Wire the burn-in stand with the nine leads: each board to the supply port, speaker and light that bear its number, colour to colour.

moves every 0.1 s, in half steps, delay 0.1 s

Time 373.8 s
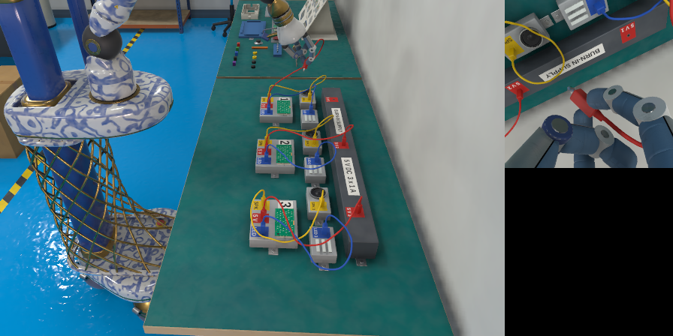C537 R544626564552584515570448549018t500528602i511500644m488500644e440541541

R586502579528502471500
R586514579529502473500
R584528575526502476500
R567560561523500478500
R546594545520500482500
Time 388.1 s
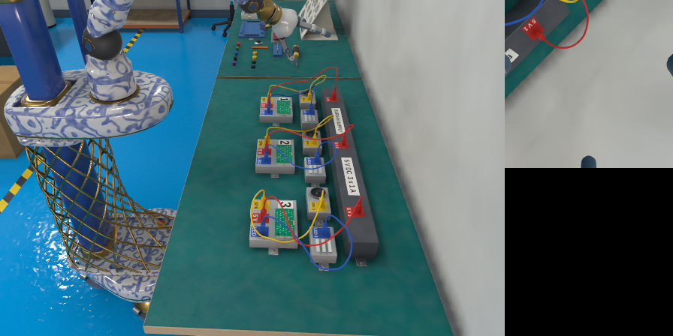C537 R542617582572559537553419525142t500418647i571541647m429541647e433539530

hold
hold
hold
hold
hold
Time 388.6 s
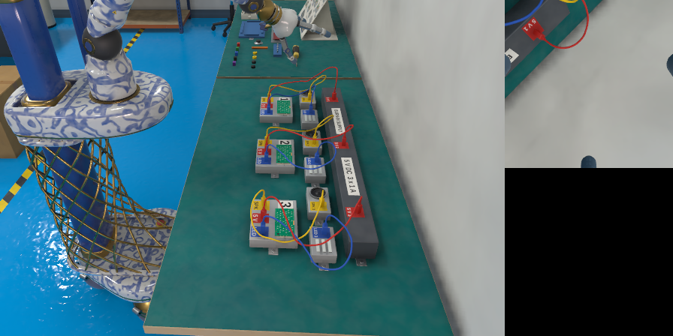C537 R542617582572559537553419525142t500418647i571541647m429541647e433539530

done
